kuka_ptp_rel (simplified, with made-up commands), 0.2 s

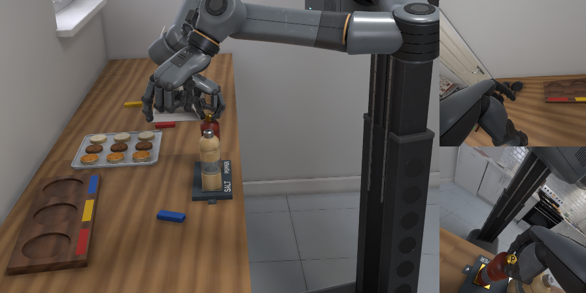R joints 66 50 -81 100 115 -78 -102, 431 -98 1034, -1 0 -100, -92 40 0, 17, tips 17 31 123, 25 65 125, 6 63 124, -13 40 65. L joints 25 77 -25 117 51 -69 72, 601 338 1221, 7 -19 -98, -91 -42 2, 46, tips 17 -4 124, 27 -88 125, 6 -44 75, -13 -40 66. Torso joints 869. Base. Camera 751 1391 1610, -21 -89 -41, -97 25 -6

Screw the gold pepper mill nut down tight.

R: PTP_REL {A1 -3.39, A2 7.09, A3 1.31, A4 6.51, A5 -1.05, A6 13.51, A7 17.16}
R: GRIP(1.9)
R: SET_thumb({thumb_x 0.1, thumb_y 2.4, thumb_z -1.7})
R: SET_index({index_x 0.0, index_y -3.3, index_z -1.2})
R: SET_middle({middle_x 0.0, middle_y -2.7, middle_z -1.0})
R: SET_ring({ring_x 0.0, ring_y 0.1, ring_z -1.7})
L: PTP_REL {A1 -0.09, A2 0.05, A3 0.07, A4 -0.07, A5 0.08, A6 0.12, A7 -0.08}
L: GRIP(45.6)
